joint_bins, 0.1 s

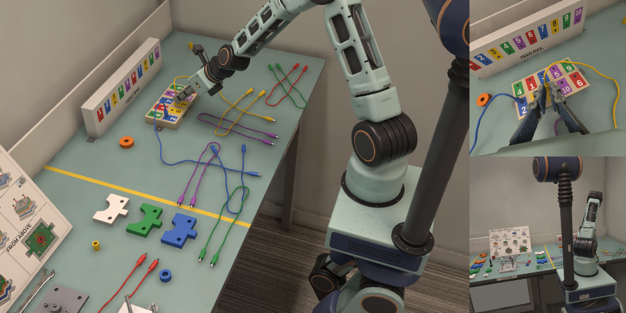R joints 42 37 24 110 19 -8 -35, 650 -217 989, 68 -13 -72, -20 -98 -1, 10. Torso joints 405. Base. Camera 25 926 1928, 27 -68 -68, -93 -36 0

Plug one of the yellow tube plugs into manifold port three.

129 128 129 128 127 128 128 0 128 128 128 128
